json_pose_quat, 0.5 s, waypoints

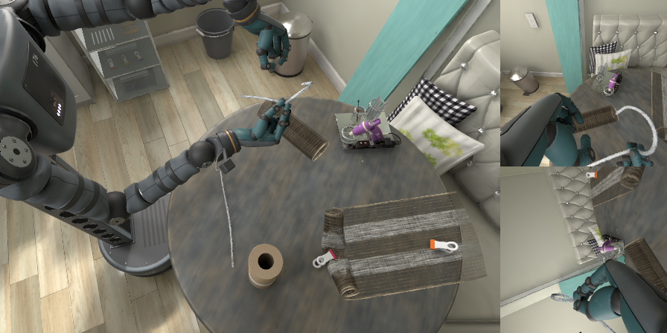R 599 -110 1067, 70 48 53, 70 -30 -64, 0, tips 15 35 126, 24 48 125, 7 51 126, -10 43 56, -22 41 51. L 607 -14 1095, 3 -52 -85, -80 -53 29, 10, tips 17 -29 107, 17 -65 108, 7 -43 74, -10 -41 66, -22 -39 59. Camera 413 -503 1595, 12 44 -89, 97 -26 0
{"right": {"position": [0.599, -0.110, 1.067], "rotation": [0.587, -0.481, 0.062, -0.648], "gripper": 0.000, "thumb": [0.015, 0.035, 0.126], "index": [0.024, 0.048, 0.125], "middle": [0.007, 0.051, 0.126], "ring": [-0.010, 0.043, 0.056], "little": [-0.022, 0.041, 0.051]}, "left": {"position": [0.607, -0.014, 1.095], "rotation": [0.234, 0.865, -0.423, 0.134], "gripper": 0.010, "thumb": [0.017, -0.029, 0.107], "index": [0.017, -0.065, 0.108], "middle": [0.007, -0.043, 0.074], "ring": [-0.010, -0.041, 0.066], "little": [-0.022, -0.039, 0.059]}}

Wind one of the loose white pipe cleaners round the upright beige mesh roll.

{"right": {"position": [0.620, -0.179, 1.071], "rotation": [0.555, -0.454, 0.185, -0.672], "thumb": [0.016, 0.054, 0.119], "index": [0.022, 0.041, 0.123], "middle": [0.005, 0.044, 0.122], "little": [-0.021, 0.041, 0.051]}, "left": {"position": [0.569, -0.050, 1.062], "rotation": [0.090, 0.853, -0.499, 0.123], "middle": [0.007, -0.044, 0.074], "ring": [-0.010, -0.041, 0.065], "little": [-0.021, -0.039, 0.058]}}
